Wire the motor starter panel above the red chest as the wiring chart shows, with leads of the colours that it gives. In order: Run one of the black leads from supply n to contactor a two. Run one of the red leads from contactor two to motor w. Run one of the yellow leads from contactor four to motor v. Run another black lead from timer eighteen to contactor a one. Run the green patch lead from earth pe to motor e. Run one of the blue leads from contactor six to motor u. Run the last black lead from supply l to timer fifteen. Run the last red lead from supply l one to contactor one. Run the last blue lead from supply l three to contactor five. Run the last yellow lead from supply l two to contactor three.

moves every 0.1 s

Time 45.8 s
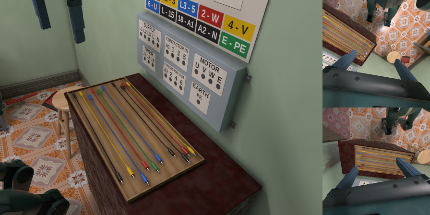C538 R443549370501600501418500558110e423530307 L384533440500600500419500559110e318515435

hold
B501498498
B502494492
B505487483
B507480474
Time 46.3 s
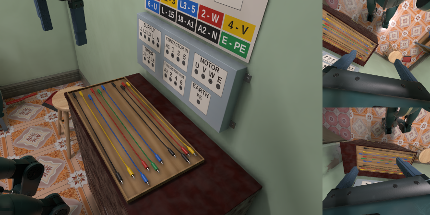C538 R447549366501600501420500560110e424530304 L389533438500600500421501561110e322515434

B509474466
B510470460
B512467456
B513464453
B513463451
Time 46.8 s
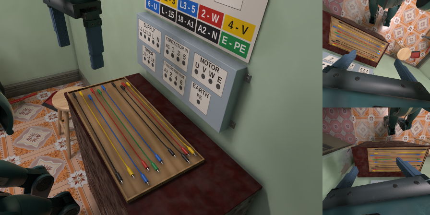C538 R460549345501600501429500571110e430530286 L413533425500600500430500571110e347515430

B512463451
B511465454
B511468458
B510472463
B508477469
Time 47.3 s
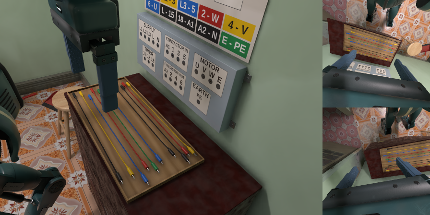C538 R473549317501600501442500582110e433530265 L440534403500600500443500582110e374515420

B506483477
B504490486
hold
hold
hold
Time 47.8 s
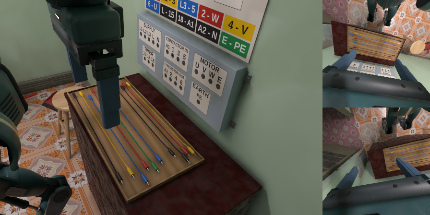C538 R474549311501600501445500584110e433530260 L445533399500600500446500584110e382515417

hold
hold
R500507497500501500500 L501503503500499500500
R500516495500502499460 L501508507501498500460e498500509
R501530490500504498460 L501514512502496500460e497501516
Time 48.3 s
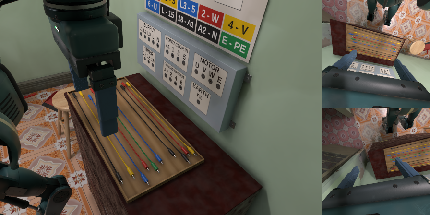C538 R475554310502600500447501585100e433532258 L445536400500600501444499583103e381515419

R501541486499506497460 L502519515503495499460e496503521
R501548484499507497460 L503523518504493499460e497505526
R502550484499507496460e495531476 L503526521504492499460e499507529
R503552485499508496460e489527480 L504528523504492499460e499508528
R502553486499509495460e488527482 L503529524505492499460
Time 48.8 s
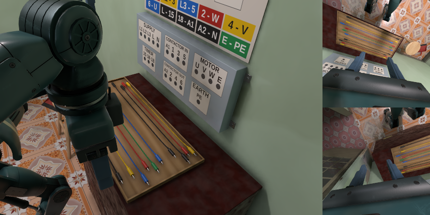C538 R476579302508600498459505591055e431547245 L446549411501600508434495575058e380518432

R503553486498509495460e489525485 L503530524505491499460
R504553488498509495466e488519489 L503532525505490499460
R506553491498511495500e488510493 L504534528506489498500
R507553493498512494500e493510494 L504536531507488498500
R509552496498513493500e502508497 L505539532507487498500e502509517
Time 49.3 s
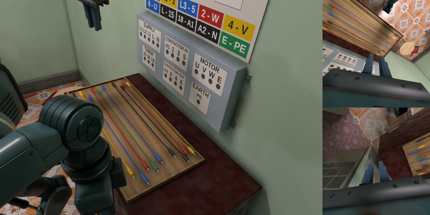C538 R479607297518598493478511597016e426556240 L448566425501598519420489559014e377520439

R511550501498514492500 L505542532507486498500e506514520
R513546506498516492500 L506543533508485498500e507512516
R514542511498516492500 L505543534509485498500
R516537516497516491500 L505543533509484498500e511514514
R518531521497516491500 L505543532508484498500e514518514
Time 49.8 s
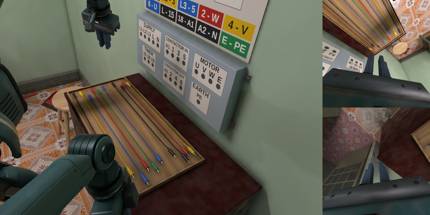C538 R486628301527595484505515599016e441562242 L450586441497595532408485536014e381526447

R519524525498516491500 L505541531508484498500e516521515
R519518526498516491500 L505537528509485498500e516522514
R516513525498514492500e542577529 L504531522508487498500e515522513
R514508523498512493500e532558531 L503525518506489498500e512517509
R513504522498509494500e526535531 L502520515505490498500e510516508
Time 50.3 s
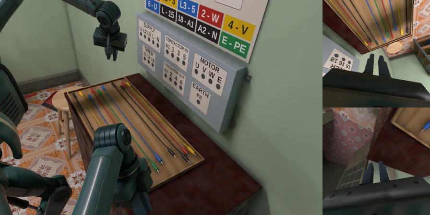C538 R495637315535589473535515593016e465596254 L452606455490590543401485508014e388537454

R511504522499509495500e525514528 L502519514505491499500e511517507
R512503522499509495500e525496528 L503520513505491499500
R513502522499509495500e524487527 L503519513505491499500
R512501522499509495500e523486528 L502518512505491498500e510512502
R515501527499511494500e525485535 L502520513506489498500e512519505
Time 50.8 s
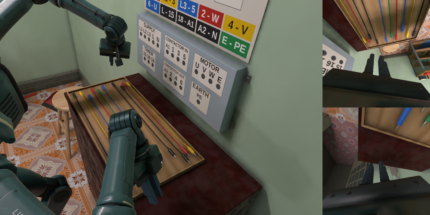C538 R501638327538586465551512585016e477596269 L454616461484586549401488490014e394544456

R519500535498514492500e528482547 L503525517508486498500e515523503
R523499541497516491500e527480556 L505529518509484498500e518525500
R524498543497516491500e523482560 L505529517509484498500e519529500
R524499544498516491500e516485560 L504527515509484498500e518528498
R524500544499516491500e511486560 L503525513509484498500e518524494
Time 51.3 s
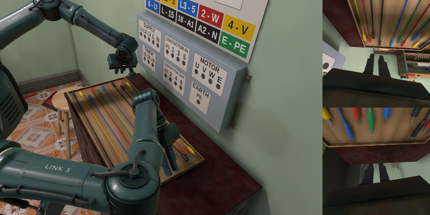C538 R513638349538578450575506566016e489588298 L456630470471578555408494460014e403558457

R523502541499515492500 L504523511508486498500
R522504538499512493500 L505521509506489498500
R520507534499507495500 L504519507504492499500
R519508530500503498500e494476544 L504516505502496499500e505510496
R515508524e493473536 L504512504e505514500
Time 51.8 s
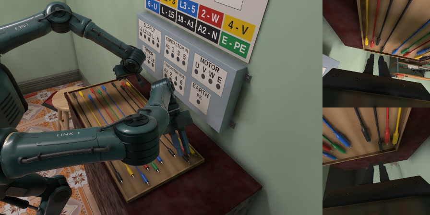C538 R523640367536574443585500553016e489583325 L458640474464575556416500447014e409567453

R512503516501500499500 L503508503e500513504
R505506509 L501506501e500511504
L501501500501500500500
R500502500
hold
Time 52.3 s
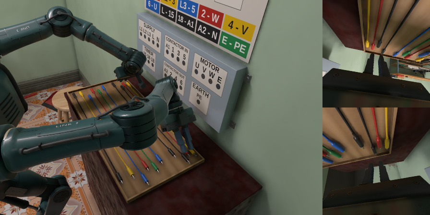C538 R525641371536574443585500553016e487580332 L458641475464574557416500446014e410571454

hold
hold
R498511502 L498512501
R496522503500499500500 L497523501499500500500
R497524503 L497525501
R498517502 L498517501
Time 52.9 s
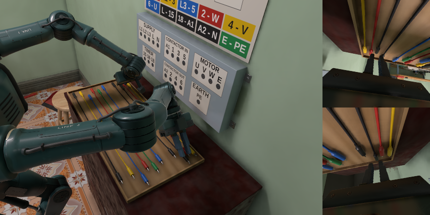C538 R524648371536574444584500554016e487584333 L457648475464575556416500446014e410575455

R496509500 L497509499500499500500
R495504498 L496505498
R497503498 L498503498500500500500
R500504499 L500504499
R501506500 L501506500
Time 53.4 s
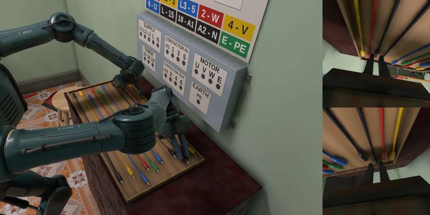C538 R523651371537574444584499554016e487585333 L457651475464574557416501446014e410577455

R500507500 L500507500
R500503500 L500503500
hold
hold
hold
R500500500500500500484 L500500500500500500486
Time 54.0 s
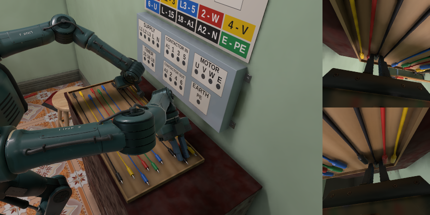C538 R523652371537574444584500554016e487586333 L457653475464574556416500446014e410578455

hold
hold
hold
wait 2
R499495501 L501495499
R499488502501498500500 L501488498500502499500
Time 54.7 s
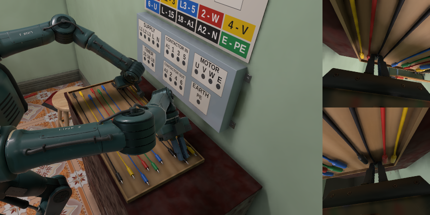C538 R523652371537574444584500554011e487586333 L457652475464574556416500446011e410578455

R497475504502495500500 L502475496499505498500
R496464506503492500500 L503464494499509497500
R494457507504487499500 L503456492499513496500
R492456508505483499500 L502454491499516495500
R490459510506482499500 L501456492498518494500
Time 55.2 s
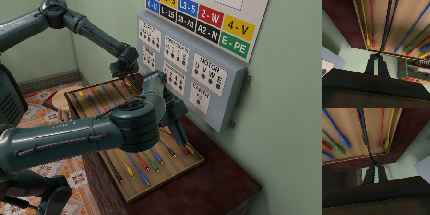C538 R520634374547577457572495569011e488574325 L458634471480577560407505463011e403564459

R488465512506482499500 L500459494498519494500e471468512
R486473516506481499500 L498465495498519494500e469472512
R483480520506481499500 L497469495499519494500
R480485526506481499500 L498472493498519494500
R477488531507481499500 L500472492498519494500
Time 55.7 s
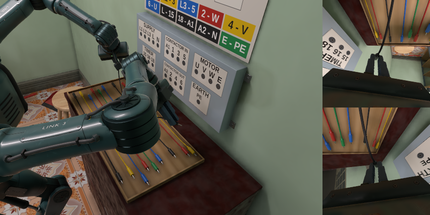C538 R512620383559579484545485588011e487566318 L457616468510579560401515496011e387551466

R474489536507481499500 L502473490498518494500
R471490540506481499500 L504473488499519493500
R470490545506481499500 L506474486499519494500
R470490547507481499500 L507474485498519494500e479494505
R470492547507481499500 L509477484498519494500e481496505
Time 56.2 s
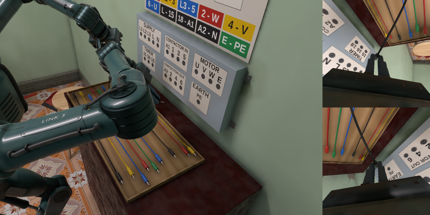C538 R497614404561578514512473596011e486564325 L459602461538578550408527529011e374547470

R470494546507481499500 L509482483498519493500e483500506
R472498546507481498500 L510487484498519493500
R475502544506481498500 L512491486498519494500
R482508541506481499500 L515496489499519494500
R491512539507481499500 L519499492499519493500
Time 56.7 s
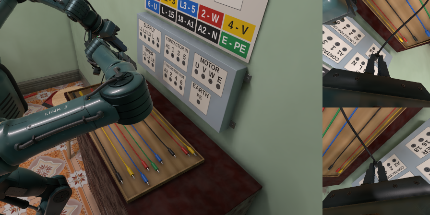C538 R483613425555574539483464592011e483566336 L465595454559574533424537554011e367549474

R502515535507481499500 L523501499498519493500
R512515532506481499500 L527501505498518494500
R522512527505485499500 L529501511499515495500e505512504
R528509522504489499500 L530500515499511496500
R530505518503494500500 L529500516499506498500
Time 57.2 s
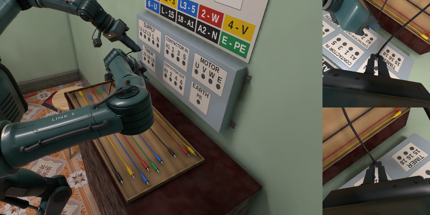C538 R489620443540567562454455577011e485575336 L479595457574567510450545574011e368557477

R529503516 L526500516
R522501512 L520500512
R514500508500500499500 L513500509
R507499504 L506500504
hold
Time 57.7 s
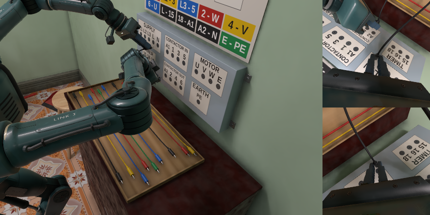C538 R498621449539566564453455576011e484577339 L488595463574566508451546574011e374559476

hold
L500500500
hold
hold
R501499499 L501499500
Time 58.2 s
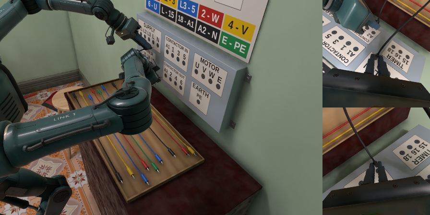C538 R498621449539566564453455576011e484577339 L488595463574566508451546574011e374559476

R502498499 L503497499501501500500
R503496499 L504496499
R504496499501500500500 L504496499
R504496499 L504496499500500499500
R504497500 L505497500
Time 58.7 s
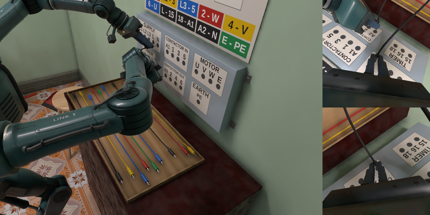C538 R500619449539566564453454575011e484577339 L490594463574566508452545575011e376559475

R504498502500500499500 L505499501
R504499503 L505500502
R505500503 L505500503
R505500502 L505500503
R505500503 L504500503e503498498
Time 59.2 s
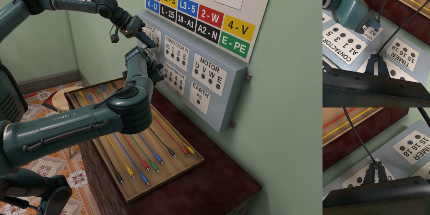C538 R502619450539566565452455575011e484577340 L493593463575566508452546575011e378559474

R507499502 L505499504501500500500e502498498
R508499503 L506499505e504499498
R509499503 L507500506e504502499
R509499502 L506499506e503501499
R511499503 L508500507e503502499
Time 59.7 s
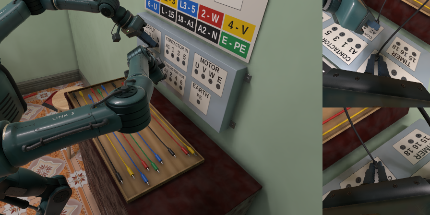C538 R503619451538566564452455575011e483577341 L494593464574567507452545576011e380559474

R512499503 L509500508e504500498
R513499504 L509500508
R513499503 L508500507
R509499502 L506499506
R507499501 L505499505
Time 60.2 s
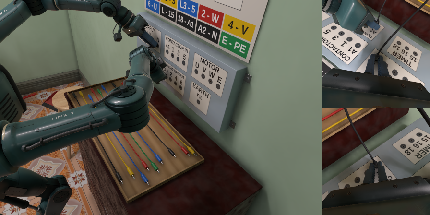C538 R504619451538567564452455575011e483577341 L495593465574567507452545576011e381559473

R504499500 L503499503
R502500500 L501499502
R500500499 L500499500
R499500499 L499499499
L499499499500500499500
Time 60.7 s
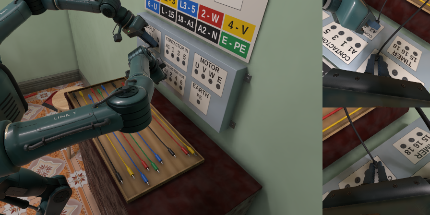C538 R504619452539565565452454575011e483577341 L495593465575566508452545575011e380559473

R499500499500500500500
hold
hold
R499500499500500500510 L500499500500500500510
R500500499500500500506 L500499500500500500506
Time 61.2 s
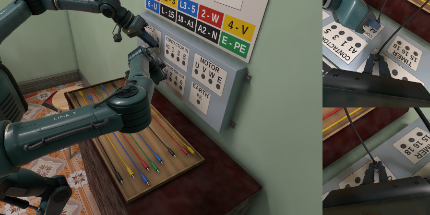C538 R504619451539565565452454575018e483577341 L495593465575566508452545575020e380559474

hold
hold
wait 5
R499499501
hold
hold
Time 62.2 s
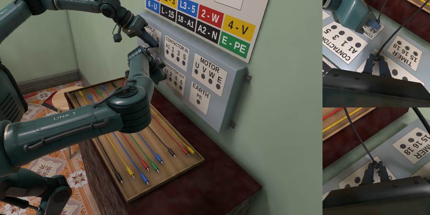C538 R504619452539565565452454575017e483577341 L495593465575566508452545575017e380559474

hold
R499497497 L497497500
R495494493e502493494 L492494499
R488490487e503488488 L483490495
R479489482 L475488490
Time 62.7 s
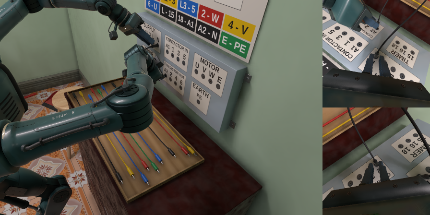C538 R502616449539565565452454575017e484574338 L492591464575566508452545575017e376557474

R469489477499501501500 L466489483
R462489474499502501500 L460489478500498501500e470488504
R459491472498506501500 L457491476500494502500e473484500
R461493470496510501500 L458493477501490503500
R468496468495514501500 L460497482501486505500
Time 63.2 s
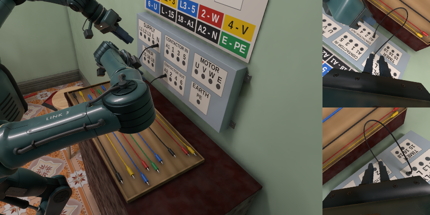C538 R482611433545568558460457581017e485568331 L470586452572567516444543571017e363552476

R477499467494517501500 L463501489501483506500
R489502465494518502500 L470505497501482507500
R500504465493519502500 L476509505501481507500e502486492
R511508464493519502500 L483514512501481507500e506488492
R518510464493519501500 L487518516502481506500
